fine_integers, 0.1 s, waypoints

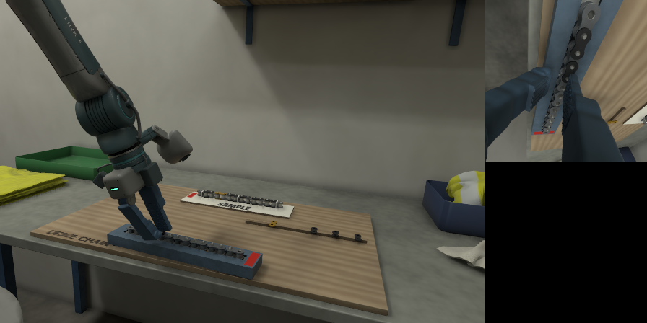R 339 -245 64, 18 -33 -93, 95 -20 26, 20. Base. Camera -247 -481 345, 97 13 -22, 14 -99 5
33907,-24544,6360,21753,17016,-800,2039,0,0,0

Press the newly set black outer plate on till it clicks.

33987,-24655,6496,21822,17068,-873,2039,-14,59,1
